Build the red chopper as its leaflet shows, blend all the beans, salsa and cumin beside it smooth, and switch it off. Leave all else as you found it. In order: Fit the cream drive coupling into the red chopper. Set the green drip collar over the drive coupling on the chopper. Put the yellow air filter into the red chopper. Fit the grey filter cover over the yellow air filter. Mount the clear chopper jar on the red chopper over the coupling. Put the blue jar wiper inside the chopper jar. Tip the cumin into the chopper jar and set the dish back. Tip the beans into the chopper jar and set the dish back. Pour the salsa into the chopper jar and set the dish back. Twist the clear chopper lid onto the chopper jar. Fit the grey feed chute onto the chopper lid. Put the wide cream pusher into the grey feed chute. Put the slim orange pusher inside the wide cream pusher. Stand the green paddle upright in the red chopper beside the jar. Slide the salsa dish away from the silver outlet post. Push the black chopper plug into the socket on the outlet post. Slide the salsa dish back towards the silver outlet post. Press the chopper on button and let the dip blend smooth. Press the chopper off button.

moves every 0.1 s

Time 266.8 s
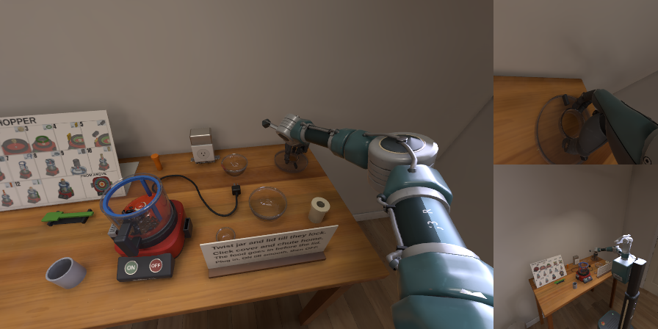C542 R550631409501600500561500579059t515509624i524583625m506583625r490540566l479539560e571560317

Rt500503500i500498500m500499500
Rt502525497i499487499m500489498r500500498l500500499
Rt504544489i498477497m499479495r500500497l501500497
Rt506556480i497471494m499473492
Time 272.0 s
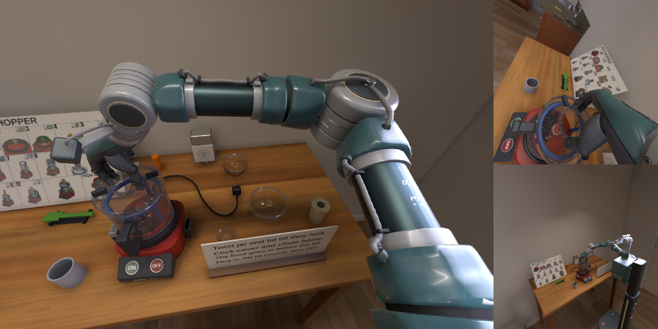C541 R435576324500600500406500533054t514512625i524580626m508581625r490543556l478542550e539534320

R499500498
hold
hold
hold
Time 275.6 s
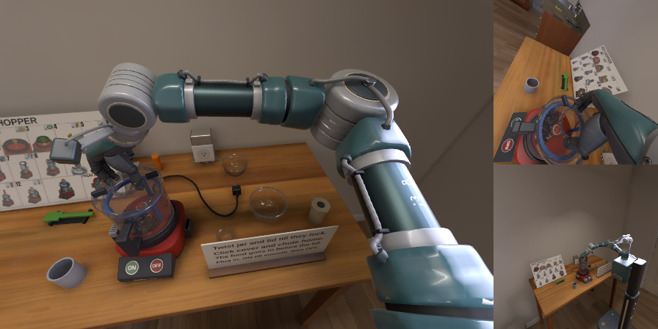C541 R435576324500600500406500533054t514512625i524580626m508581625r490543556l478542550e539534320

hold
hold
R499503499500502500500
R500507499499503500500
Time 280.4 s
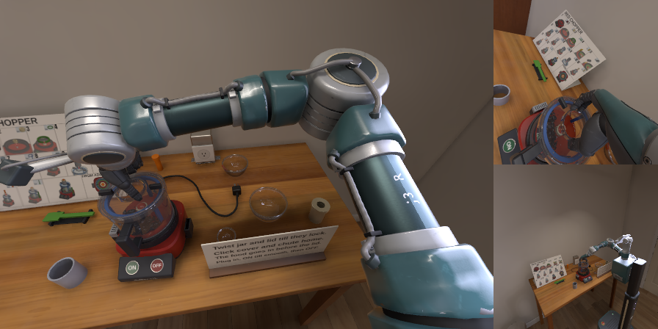C541 R434581324499600500437499578052t504512624i526577625m507582625r490543556l478542550e532527317

hold
hold
hold
hold
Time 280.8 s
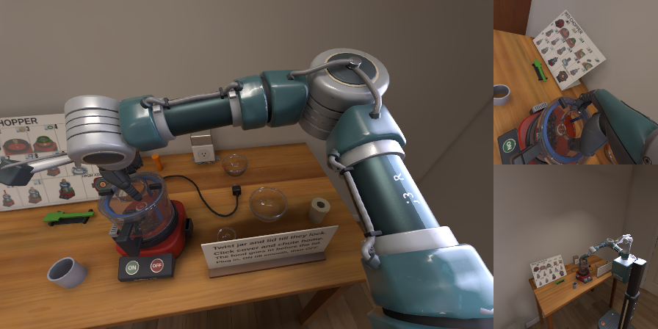C541 R434581324499600500437499578052t504512624i526577625m507582625r490543556l478542550e532527317

hold
hold
hold
hold
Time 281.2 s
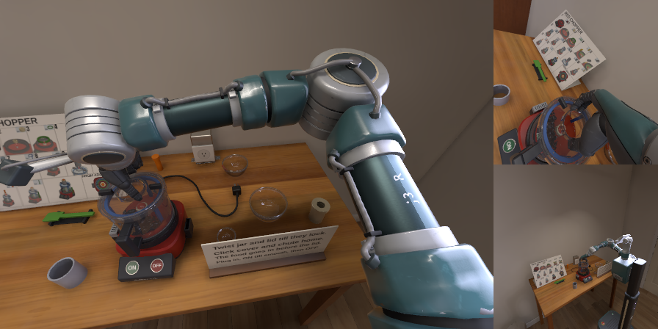C541 R434581324499600500437499578052t504512624i526577625m507582625r490543556l478542550e532527317

hold
hold
hold
hold
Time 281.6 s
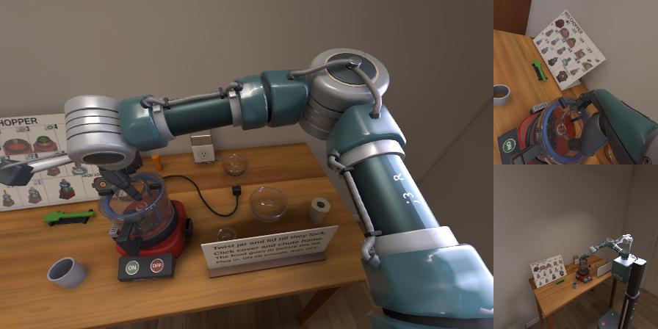C541 R434581324499600500437499578052t504512624i526577625m507582625r490543556l478542550e532527317

hold
hold
hold
hold
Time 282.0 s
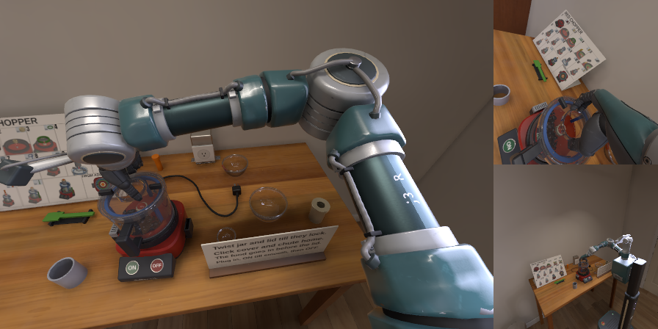C541 R434581324499600500437499578052t504512624i526577625m507582625r490543556l478542550e532527317

hold
hold
hold
hold
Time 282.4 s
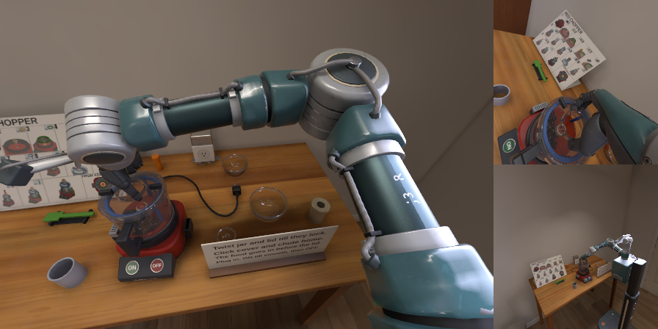C541 R434581324499600500437499578052t504512624i526577625m507582625r490543556l478542550e532527317

hold
hold
hold
hold
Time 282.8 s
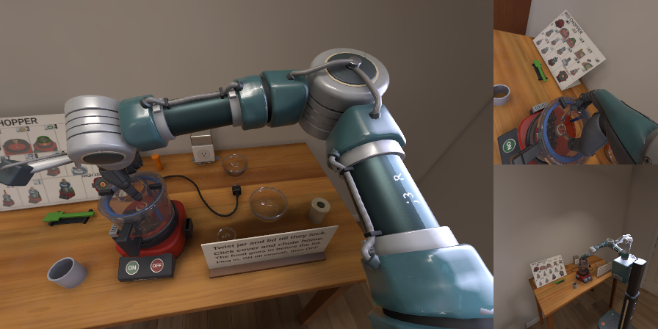C541 R434581324499600500437499578052t504512624i526577625m507582625r490543556l478542550e532527317

R500506499499507499500
R500507499499510499500
R500507498499511499500
R500507498499511499500
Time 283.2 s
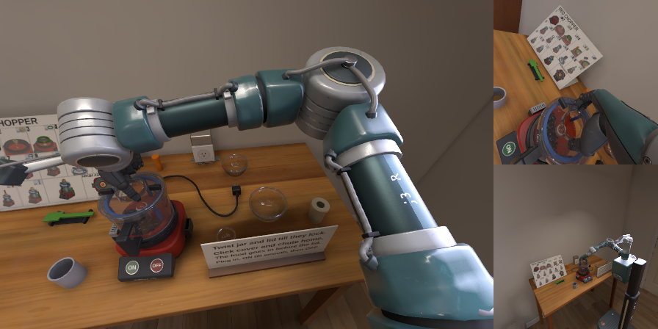C541 R433581324499600500443499582052t504512623i526577625m507581625r490543556l478542550e530526317

hold
R501507499
R501507499499505499500
hold
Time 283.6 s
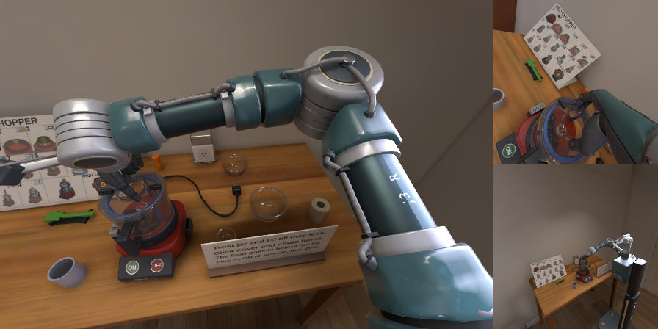C541 R433581324499600501445499583052t503512623i526576625m507581625r490543556l478542550e529526317

hold
hold
hold
hold
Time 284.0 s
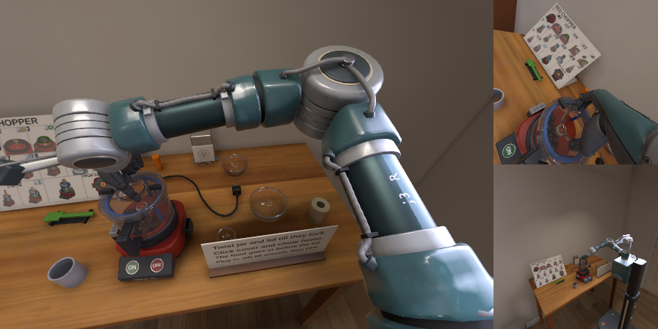C541 R433581324499600501445499583052t503512623i526576625m507581625r490543556l478542550e529526317

hold
hold
hold
hold
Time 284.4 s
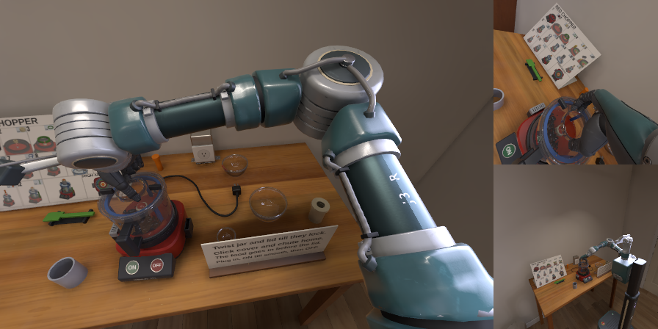C541 R433581324499600501445499583052t503512623i526576625m507581625r490543556l478542550e529526317

hold
hold
hold
hold
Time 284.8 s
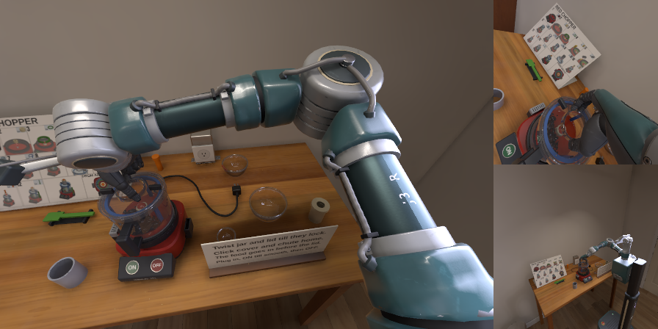C541 R433581324499600501445499583052t503512623i526576625m507581625r490543556l478542550e529526317

hold
hold
hold
hold
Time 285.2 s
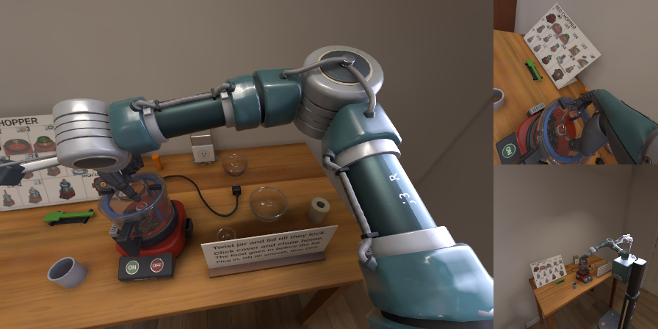C541 R433581324499600501445499583052t503512623i526576625m507581625r490543556l478542550e529526317

hold
hold
hold
hold
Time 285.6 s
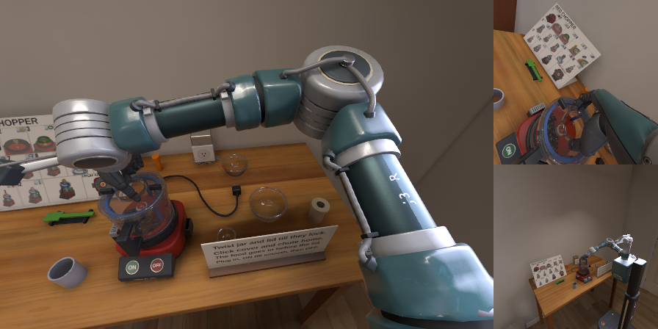C541 R433581324499600501445499583052t503512623i526576625m507581625r490543556l478542550e529526317

hold
hold
hold
hold
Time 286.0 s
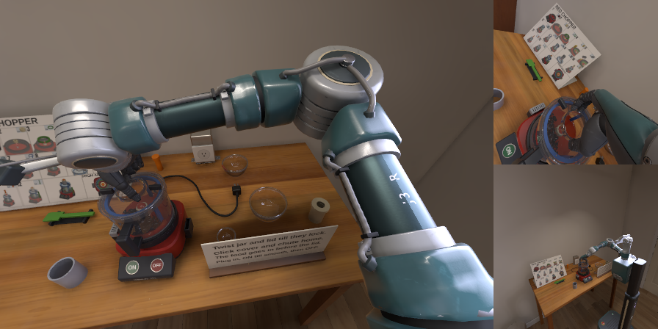C541 R433581324499600501445499583052t503512623i526576625m507581625r490543556l478542550e529526317

hold
hold
hold
hold
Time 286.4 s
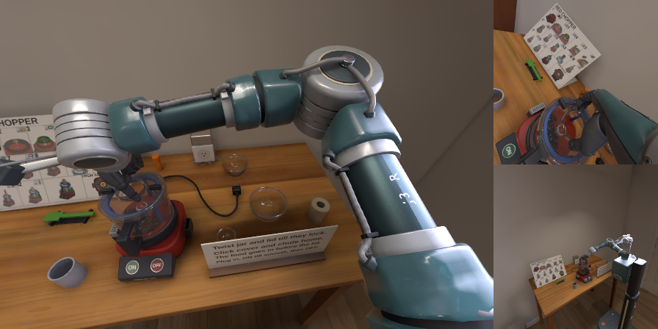C541 R433581324499600501445499583052t503512623i526576625m507581625r490543556l478542550e529526317

hold
hold
hold
hold
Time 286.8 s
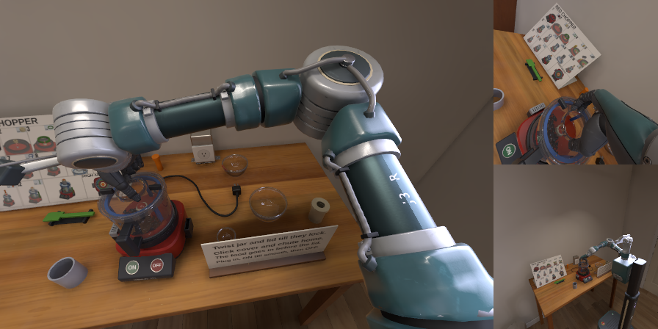C541 R433581324499600501445499583052t503512623i526576625m507581625r490543556l478542550e529526317

hold
hold
hold
hold
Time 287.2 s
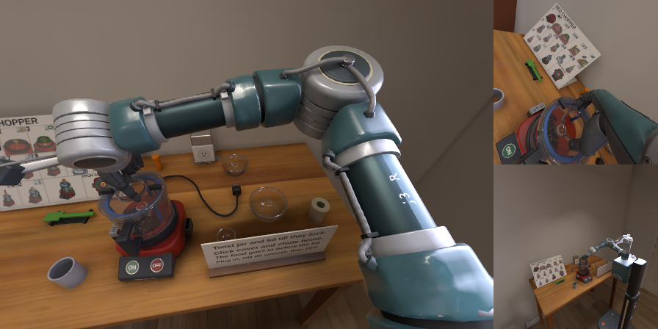C541 R433581324499600501445499583052t503512623i526576625m507581625r490543556l478542550e529526317

hold
hold
hold
R501507499499508499500
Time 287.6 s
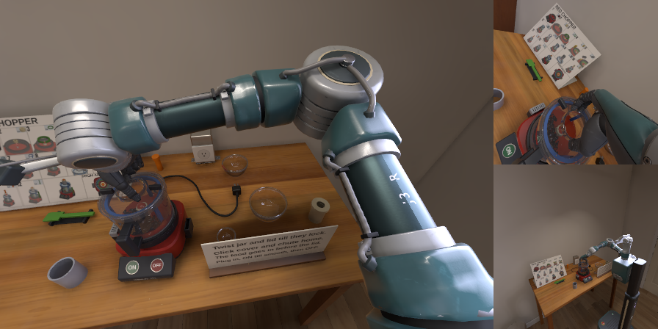C541 R433581324499600501445499584052t503512623i526576625m507581625r490543556l478542550e529526317

R501507499499510499500
R501507499499510499500
hold
hold
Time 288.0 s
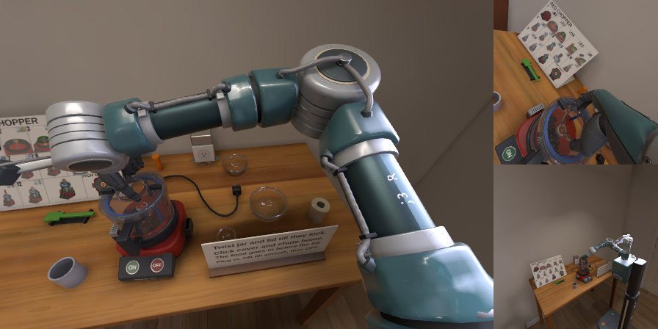C541 R433581324499600501449498586051t501512623i526576625m508582625r490543556l478542550e528525317

hold
hold
hold
hold
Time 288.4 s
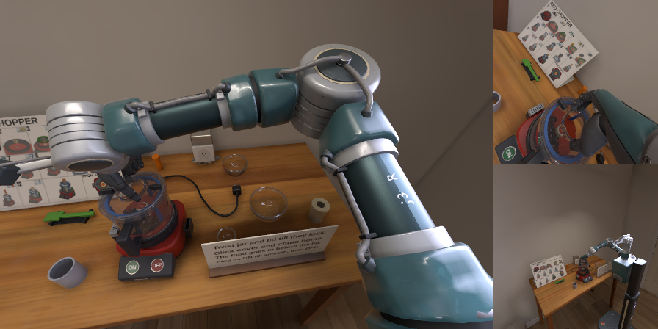C541 R433581324499600501449498586051t501512623i526576625m508582625r490543556l478542550e528525317

hold
hold
hold
hold
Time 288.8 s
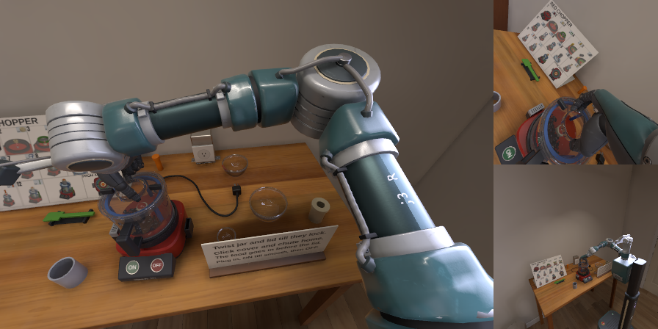C541 R433581324499600501449498586051t501512623i526576625m508582625r490543556l478542550e528525317

hold
hold
hold
hold
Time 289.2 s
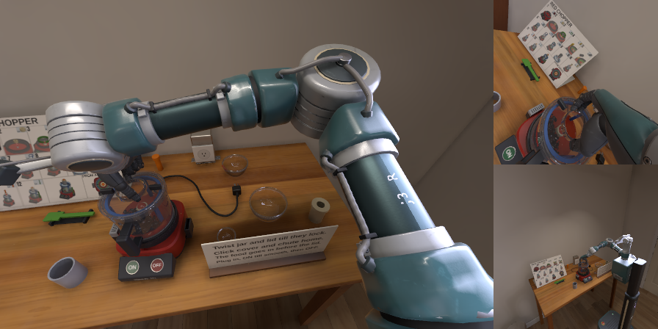C541 R433581324499600501449498586051t501512623i526576625m508582625r490543556l478542550e528525317

hold
hold
hold
hold
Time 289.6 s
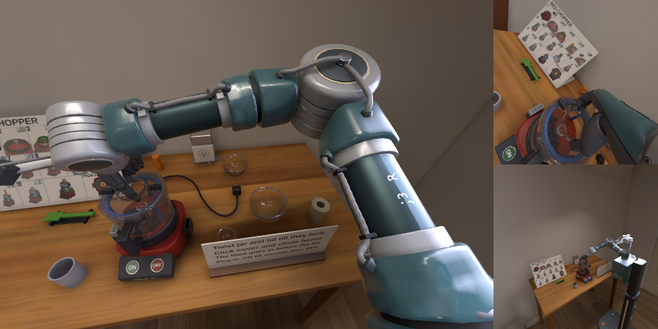C541 R433581324499600501449498586051t501512623i526576625m508582625r490543556l478542550e528525317

hold
hold
hold
hold
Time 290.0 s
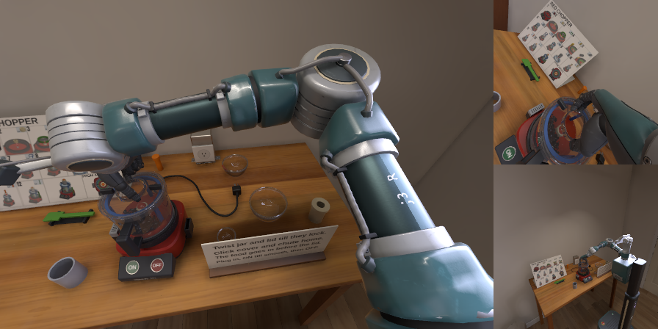C541 R433581324499600501449498586051t501512623i526576625m508582625r490543556l478542550e528525317

hold
hold
hold
hold
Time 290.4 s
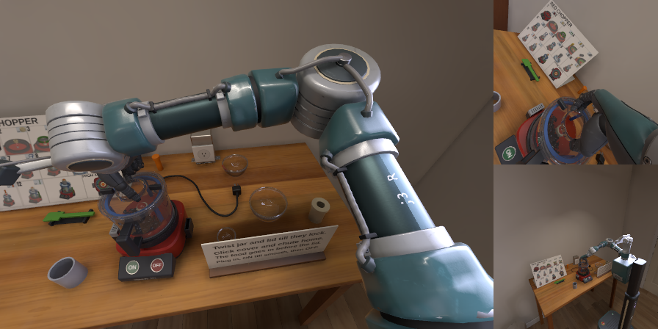C541 R433581324499600501449498586051t501512623i526576625m508582625r490543556l478542550e528525317

hold
hold
hold
hold
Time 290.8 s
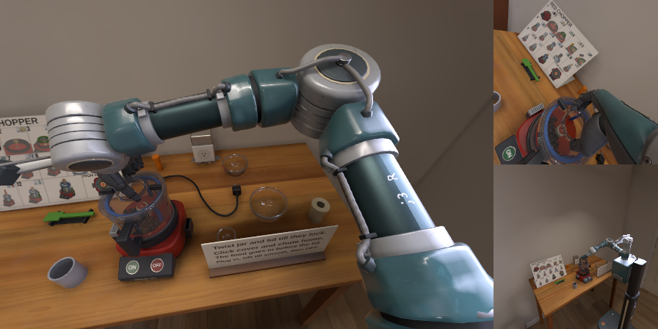C541 R433581324499600501449498586051t501512623i526576625m508582625r490543556l478542550e528525317

hold
hold
hold
hold
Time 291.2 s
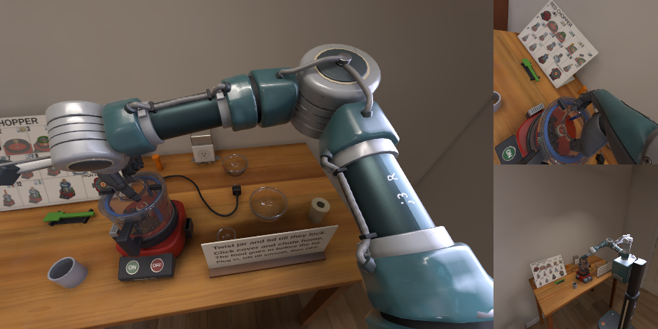C541 R433581324499600501449498586051t501512623i526576625m508582625r490543556l478542550e528525317

hold
hold
hold
hold
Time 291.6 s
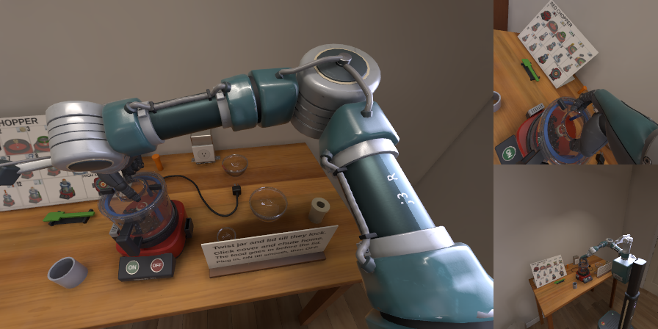C541 R433581324499600501449498586051t501512623i526576625m508582625r490543556l478542550e528525317

hold
hold
R502505499498500499500
R503503500498496499500
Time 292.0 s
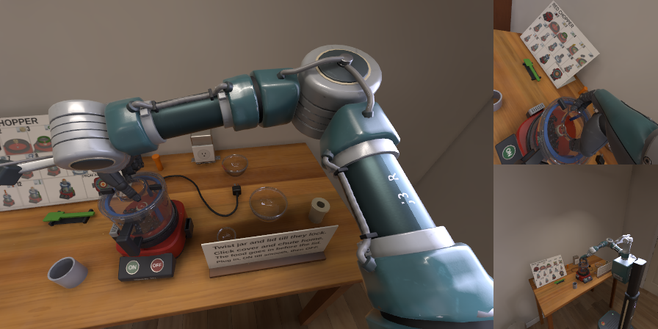C541 R433581324499600501448499585051t501512623i526576625m507582625r490543556l478542550e528526317

R503501500499494499500
R503500499499495499500
R502498499499498499500
R502496499
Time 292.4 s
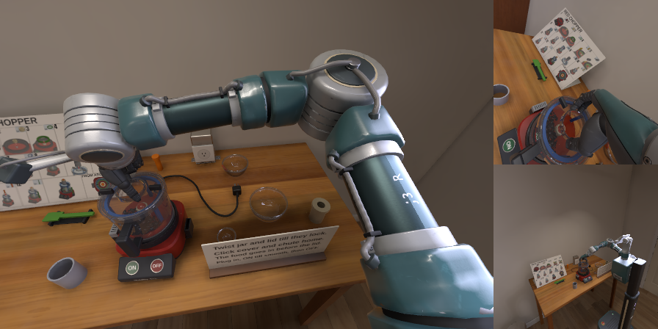C541 R434581324500600500438500578053t508511624i526577625m506581625r490543556l478542550e532527317

R501496498500503500500
hold
hold
hold
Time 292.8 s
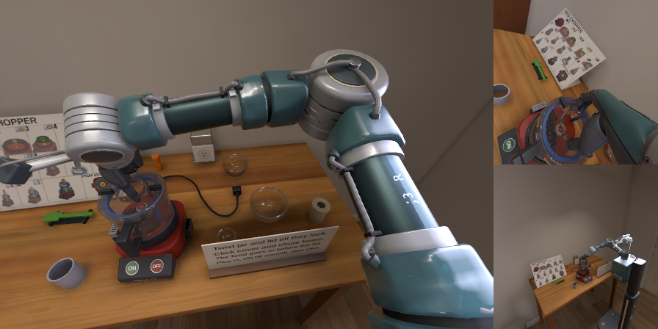C541 R434581324500600500437500578053t508511624i526577625m506581625r490543556l478542550e532527317

R502498499t521558477i495471492m499470490
R502499499t511528496i497487498m499486497
Rt500499500i501500500m499500500
Ri500501500m499501500
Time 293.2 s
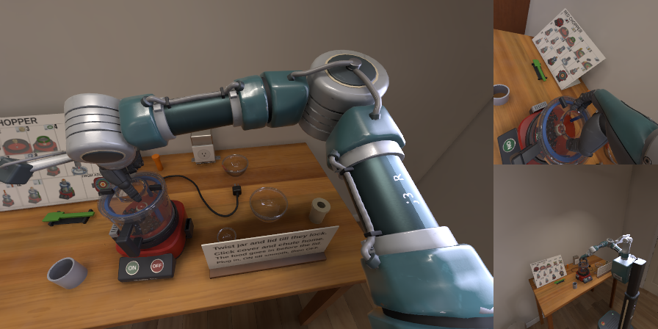C541 R434581324500600500438500579056t507510624i526579626m507583626r490543556l478542550e532527317

Rt501498500i500501500m499501500
Rt501498500i499501500m500501500
Rt501496500i500503500m500502500
Rt504493499i499508499m500508499r500498504l500499503
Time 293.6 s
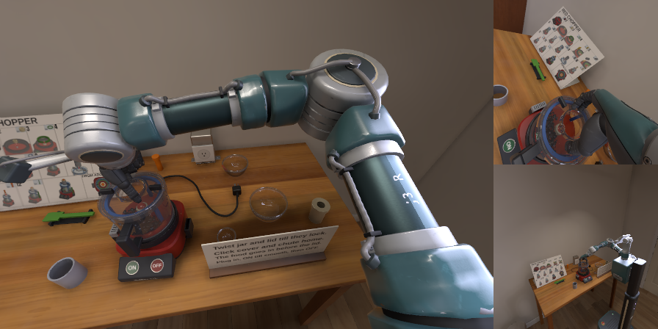C541 R435581324500600500440500580062t508507624i526582626m506586626r490543556l478542551e532527317

Rt505492500i498515499m500515499r500499504
R500500499t505494500m500512499r500498507l501498506
Ri499505500m500505500l500499503
Rt502500500i499498500m500498500r500500504
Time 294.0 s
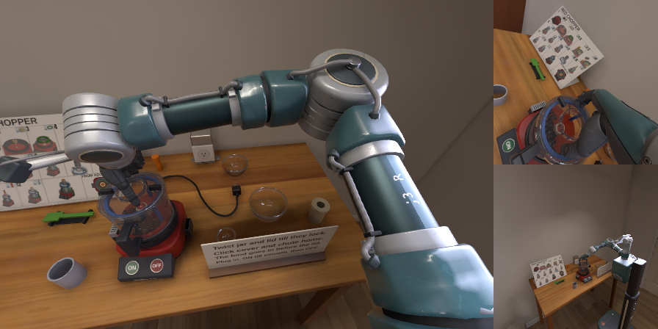C541 R435581324500600500440500580081t514500624i524595625m506598625r490541563l478540556e531527317

Rm500496500r500500502l500500502
Rm500496500r500500502
Rm500496500
Rr500500502l501500502
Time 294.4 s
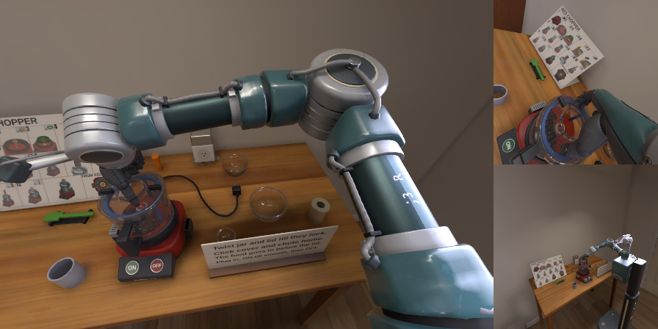C541 R435581324500600500440500580077t514501624i523593625m506593625r490541565l478540558e531527317

R500495499
R500485498e501490496
R499476499
R499475498r500499500
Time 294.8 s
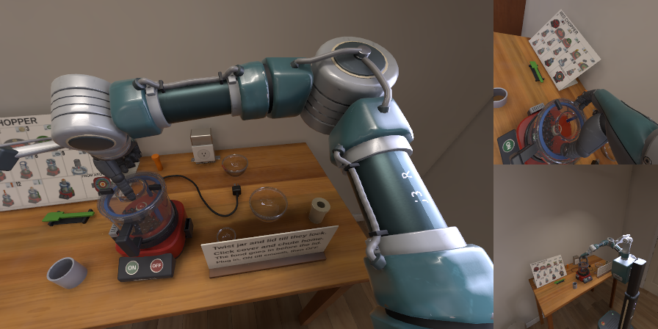C541 R435574324500600500440500580077t515501624i523593625m506592625r490541566l479539559e532523316

R499482499
R499490499
hold
hold
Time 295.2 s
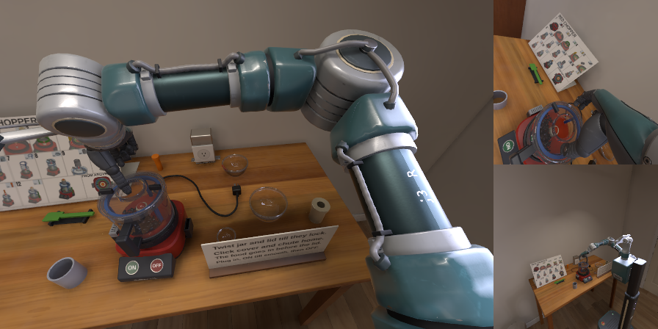C541 R435571324500600500440500580076t515501624i523593625m506592625r490540566l479540559e532522315

hold
B499502500
B497510500
B494522500
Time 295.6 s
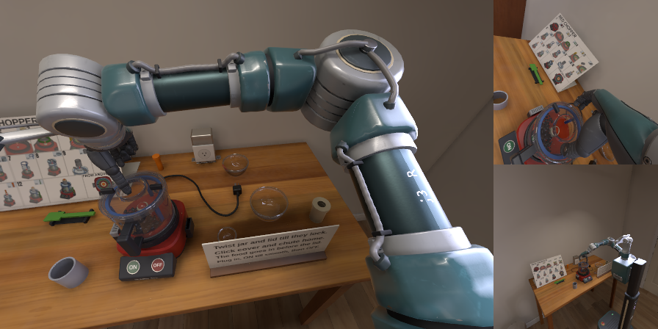C541 R434571324499600499440500580076t515501624i523593625m506592625r490540566l479540559e531522315

B491535500
B488546500
B486555499
B485560499
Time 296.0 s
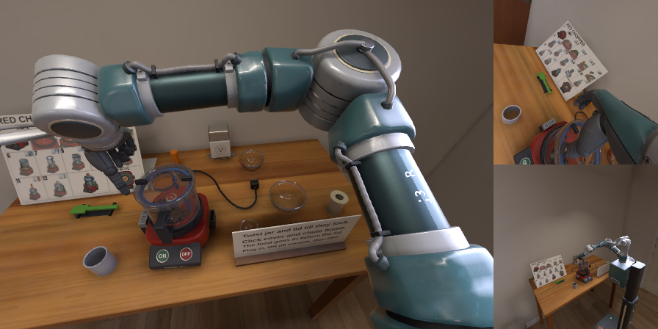C542 R430572326500600500439500579076t515501624i523593625m506592625r490540566l479540559e529523319

B485562499
B485561500
B485558499
B487552499
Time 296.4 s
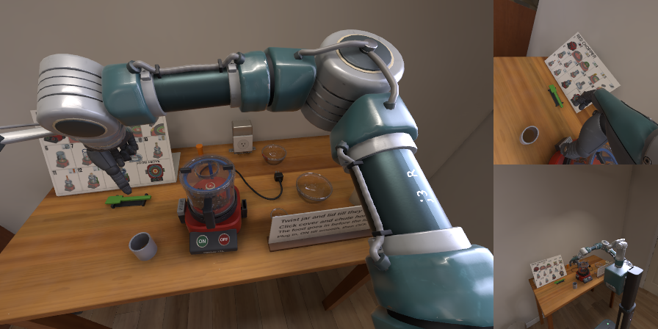C542 R430570318500600500440500580076t515501624i523593625m506592625r490540566l479540559e530520310

B489543499
B492533500
B495520500
B498508500
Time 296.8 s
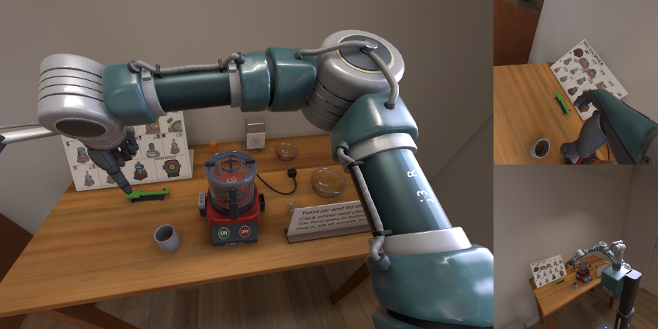C542 R434573322500600500439500579076t515501624i523593625m506592625r490540566l479540559e532524315

hold
hold
hold
hold
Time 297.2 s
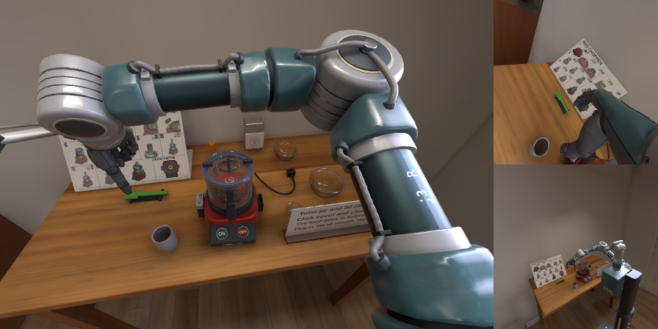C542 R434573322500600499439500579076t515501624i523593625m506592625r490540566l479540559e531524314

hold
hold
R500500499
hold
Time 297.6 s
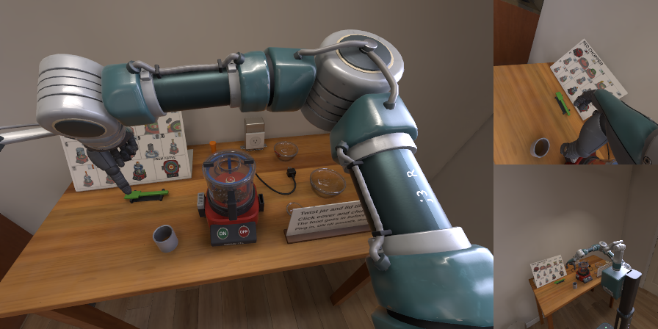C542 R434573322500600500439500579076t515501624i523593625m506592625r490540566l479540559e531524314

hold
hold
hold
hold
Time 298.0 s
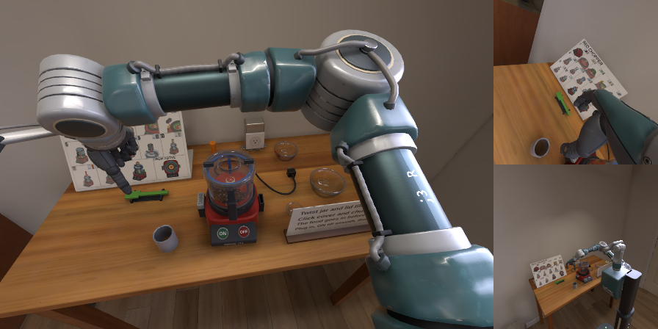C542 R434573322500600500439500579076t515501624i523593625m506592625r490540566l479540559e531524314

hold
hold
hold
hold
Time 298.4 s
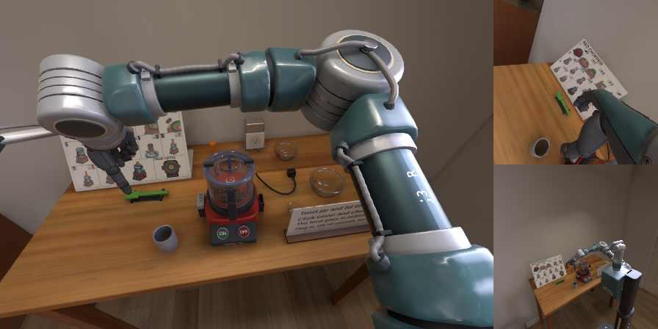C542 R434573322500600500439500579076t515501624i523593625m506592625r490540566l479540559e531524314

hold
hold
hold
hold
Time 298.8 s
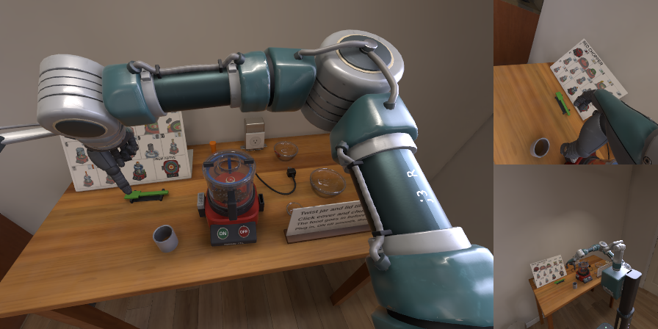C542 R434573322500600500439500579076t515501624i523593625m506592625r490540566l479540559e531524314

hold
hold
hold
hold
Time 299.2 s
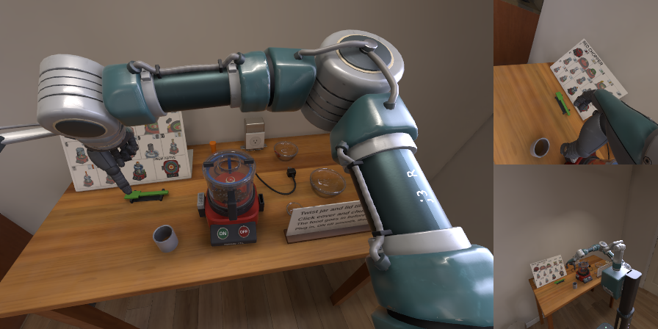C542 R434573322500600500439500579076t515501624i523593625m506592625r490540566l479540559e531524314

hold
hold
R501507498
R503516497
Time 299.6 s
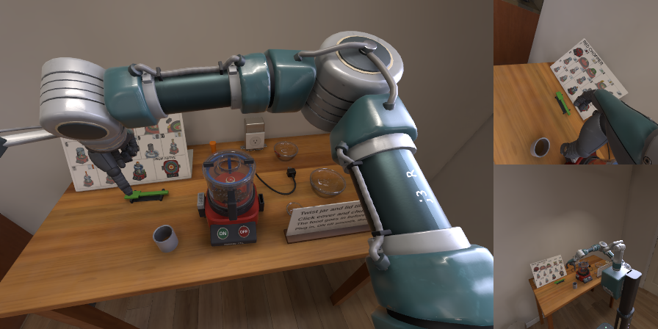C542 R434575322500600500439500579076t515501624i523593625m506592625r490540566l479540559e531524314

R505530496
R507541496500499500500
R509549495e505521508
R510552495500499500500
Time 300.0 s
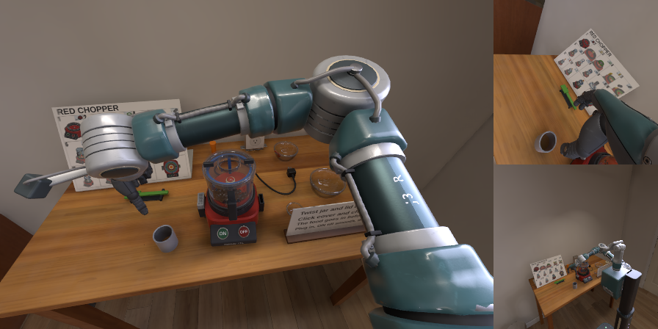C542 R437592321500600500438500579076t515501624i523593625m506592625r490540566l479540559e533531317

R510552493
R510553493500499500500
R509548494e503526506
R508541496501499500500e501522504
